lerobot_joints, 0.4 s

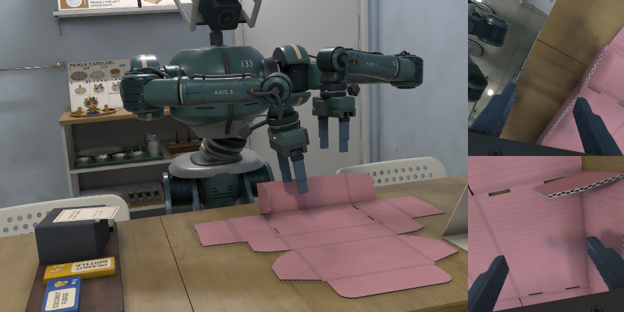R joints 92 6 -92 74 96 -82 -23, 490 58 90, 0 14 -99, -100 -1 0, 88. L joints 88 60 -76 129 95 -97 -5, 352 211 131, 4 -3 -100, 96 26 3, 64. Torso joints 262. Base. Camera 1561 -309 398, -95 21 -21, 23 97 -6
{"right_j1.pos": 92.4, "right_j2.pos": 6.2, "right_j3.pos": -91.8, "right_j4.pos": 74.3, "right_j5.pos": 95.8, "right_j6.pos": -81.7, "right_j7.pos": -22.6, "right_grip.pos": 80, "left_j1.pos": 87.7, "left_j2.pos": 59.9, "left_j3.pos": -76.2, "left_j4.pos": 129.0, "left_j5.pos": 95.1, "left_j6.pos": -97.4, "left_j7.pos": -5.4, "left_grip.pos": 58, "t1.pos": 261.9, "forward.pos": 0.0, "left.pos": 0.0, "turn_left.pos": 0.0}

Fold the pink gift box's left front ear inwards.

{"right_j1.pos": 92.2, "right_j2.pos": 6.3, "right_j3.pos": -91.9, "right_j4.pos": 74.5, "right_j5.pos": 95.6, "right_j6.pos": -81.4, "right_j7.pos": -22.6, "right_grip.pos": 80, "left_j1.pos": 84.4, "left_j2.pos": 63.6, "left_j3.pos": -79.8, "left_j4.pos": 133.0, "left_j5.pos": 91.8, "left_j6.pos": -95.3, "left_j7.pos": -20.3, "left_grip.pos": 58, "t1.pos": 263.2, "forward.pos": 0.0, "left.pos": -0.1, "turn_left.pos": 0.0}
